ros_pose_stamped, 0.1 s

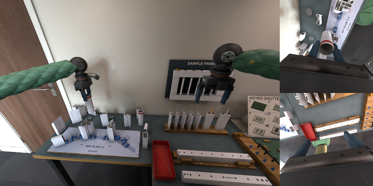R 595 -301 373, 0 0 -100, 0 -100 0, 110. L 705 389 303, 0 0 -100, -100 -1 0, 43. Base. Camera 153 7 633, 89 6 -46, 7 -100 0
right_pose: {position: {x: 0.5952, y: -0.3007, z: 0.3727}, orientation: {x: 1.000, y: 0.000, z: -0.001, w: 0.001}}
right_gripper: {position: 0.1100}
left_pose: {position: {x: 0.7048, y: 0.3891, z: 0.3026}, orientation: {x: -0.710, y: 0.704, z: -0.001, w: 0.002}}
left_gripper: {position: 0.0431}
base: {forward: 0.0000, left: 0.0000, turn_left: 0.000}

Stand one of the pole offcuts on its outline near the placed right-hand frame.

right_pose: {position: {x: 0.5951, y: -0.3002, z: 0.3737}, orientation: {x: 1.000, y: 0.000, z: -0.001, w: 0.000}}
left_pose: {position: {x: 0.6654, y: 0.4328, z: 0.2932}, orientation: {x: -0.710, y: 0.704, z: 0.002, w: 0.001}}
left_gripper: {position: 0.0352}
